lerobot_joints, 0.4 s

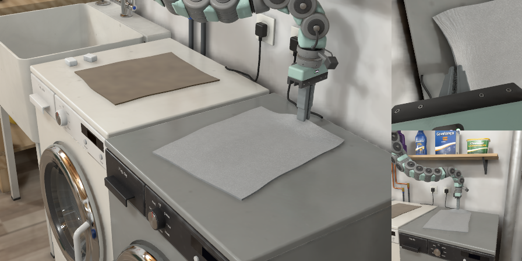R joints -80 10 24 17 40 -35 44, 448 411 42, 1 -3 -100, 32 -95 3, 5. Torso joints 443. Base. Camera 1675 -473 749, -81 38 -45, 42 91 0
{"j1.pos": -80.3, "j2.pos": 10.1, "j3.pos": 24.2, "j4.pos": 16.8, "j5.pos": 40.3, "j6.pos": -35.1, "j7.pos": 43.9, "grip.pos": 4, "t1.pos": 442.5, "forward.pos": 0.0, "left.pos": 0.0, "turn_left.pos": 0.0}

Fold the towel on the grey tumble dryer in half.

{"j1.pos": -65.6, "j2.pos": 7.5, "j3.pos": 28.6, "j4.pos": 22.3, "j5.pos": 61.3, "j6.pos": -35.8, "j7.pos": 47.8, "grip.pos": 5, "t1.pos": 441.8, "forward.pos": -0.2, "left.pos": 0.0, "turn_left.pos": 0.0}
